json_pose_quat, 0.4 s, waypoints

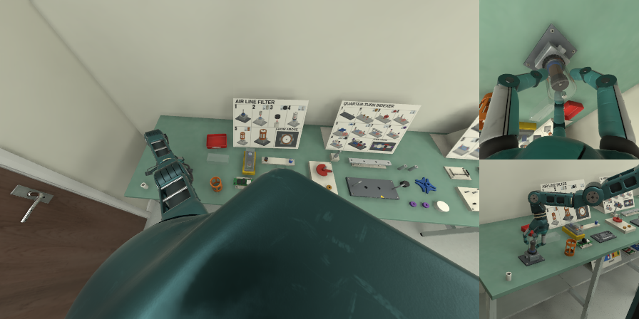R 576 -168 958, 18 -19 -97, 66 -71 26, 41, tips 0 -29 152, 25 14 152, -25 14 152. Base. Camera 70 -54 1718, 29 -40 -87, -81 -59 0
{"arm": {"position": [0.576, -0.168, 0.958], "rotation": [0.122, 0.922, 0.363, 0.049], "gripper": 0.041, "thumb": [0.000, -0.029, 0.152], "index": [0.025, 0.014, 0.152], "middle": [-0.025, 0.014, 0.152]}, "base": [0.000, 0.000, 0.000]}

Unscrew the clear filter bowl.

{"arm": {"position": [0.576, -0.170, 0.959], "rotation": [0.089, 0.663, 0.736, 0.100], "gripper": 0.026, "thumb": [0.000, -0.014, 0.147], "index": [0.006, 0.003, 0.144], "middle": [-0.006, 0.004, 0.143]}, "base": [0.000, 0.000, 0.001]}
